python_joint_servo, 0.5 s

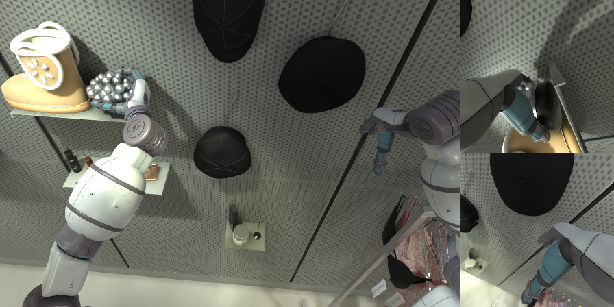R joints -18 147 90 67 -76 111 -144, 492 -211 1878, 2 0 -100, 100 0 2, 119, tips 21 -14 152, 30 130 154, 6 130 155. L joints 6 136 38 87 63 -61 -16, 600 529 1930, 38 92 -9, -91 36 -19, 97, tips 21 0 154, 31 -122 154, 6 -113 155. Torso joints 562. Camera -87 141 2473, 66 4 -75, 8 -100 2
right.servo_j([-0.316, 2.560, 1.569, 1.162, -1.320, 1.934, -2.518])
right.gripper.move(0.119)
right.move_thumb(0.021, -0.014, 0.152)
right.move_index(0.030, 0.130, 0.154)
right.move_middle(0.006, 0.130, 0.155)
left.servo_j([0.105, 2.380, 0.668, 1.519, 1.107, -1.057, -0.278])
left.gripper.move(0.097)
left.move_thumb(0.021, 0.000, 0.154)
left.move_index(0.031, -0.122, 0.154)
left.move_middle(0.006, -0.113, 0.155)
torso.move(0.562)

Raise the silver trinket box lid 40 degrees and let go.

right.servo_j([-0.319, 2.558, 1.568, 1.164, -1.320, 1.932, -2.518])
left.servo_j([-0.067, 2.477, 0.862, 1.197, 1.391, -1.265, -0.738])
left.gripper.move(0.083)
left.move_thumb(0.024, -0.026, 0.155)
left.move_index(0.029, -0.100, 0.156)
left.move_middle(0.006, -0.111, 0.155)
